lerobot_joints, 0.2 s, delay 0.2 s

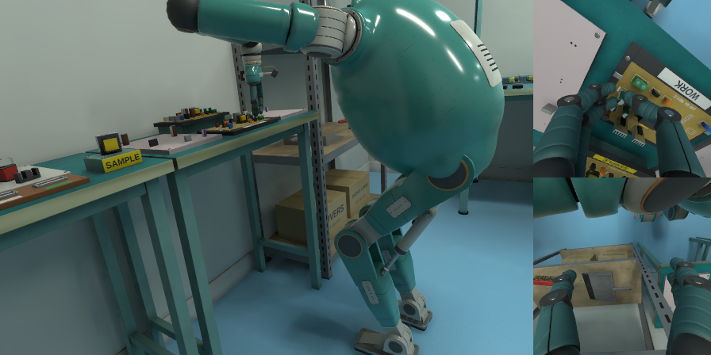R joints 53 110 40 135 -30 113 166, 220 -283 1035, 1 -1 -100, 0 100 -1, 126, tips 0 -75 146, 12 74 147, -12 74 147. L joints 127 74 -85 131 -82 79 -154, 414 143 844, 7 -3 -100, -53 84 -7, 7, tips 0 10 145, 12 -16 146, -12 -12 148. Torso joints 331. Base. Camera -321 1001 949, 62 -73 -29, -78 -61 -12
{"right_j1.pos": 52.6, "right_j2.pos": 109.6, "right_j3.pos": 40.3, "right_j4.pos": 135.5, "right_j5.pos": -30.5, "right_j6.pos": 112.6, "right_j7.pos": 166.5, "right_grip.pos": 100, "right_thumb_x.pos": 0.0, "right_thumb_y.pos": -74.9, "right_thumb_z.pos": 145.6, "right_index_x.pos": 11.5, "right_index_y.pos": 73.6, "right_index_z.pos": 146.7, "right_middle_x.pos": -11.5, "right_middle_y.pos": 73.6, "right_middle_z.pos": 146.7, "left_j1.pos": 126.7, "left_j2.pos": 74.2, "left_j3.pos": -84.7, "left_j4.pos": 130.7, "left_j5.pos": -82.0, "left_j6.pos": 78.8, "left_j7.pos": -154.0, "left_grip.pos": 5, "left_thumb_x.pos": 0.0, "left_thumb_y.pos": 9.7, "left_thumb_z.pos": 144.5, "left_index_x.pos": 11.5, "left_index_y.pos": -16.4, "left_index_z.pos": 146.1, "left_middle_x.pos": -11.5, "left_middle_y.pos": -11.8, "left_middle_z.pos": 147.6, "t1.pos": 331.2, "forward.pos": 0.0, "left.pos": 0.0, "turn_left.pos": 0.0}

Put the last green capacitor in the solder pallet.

{"right_j1.pos": 52.6, "right_j2.pos": 109.6, "right_j3.pos": 40.3, "right_j4.pos": 135.5, "right_j5.pos": -30.5, "right_j6.pos": 112.6, "right_j7.pos": 166.5, "right_grip.pos": 100, "right_thumb_x.pos": 0.0, "right_thumb_y.pos": -74.9, "right_thumb_z.pos": 145.6, "right_index_x.pos": 11.5, "right_index_y.pos": 73.6, "right_index_z.pos": 146.8, "right_middle_x.pos": -11.5, "right_middle_y.pos": 73.6, "right_middle_z.pos": 146.8, "left_j1.pos": 125.8, "left_j2.pos": 73.9, "left_j3.pos": -85.0, "left_j4.pos": 130.8, "left_j5.pos": -83.2, "left_j6.pos": 78.3, "left_j7.pos": -153.2, "left_grip.pos": 0, "left_thumb_x.pos": 0.0, "left_thumb_y.pos": 3.7, "left_thumb_z.pos": 141.9, "left_index_x.pos": 11.5, "left_index_y.pos": -16.7, "left_index_z.pos": 146.2, "left_middle_x.pos": -11.5, "left_middle_y.pos": -4.2, "left_middle_z.pos": 144.9, "t1.pos": 331.1, "forward.pos": 0.1, "left.pos": -0.1, "turn_left.pos": 0.0}
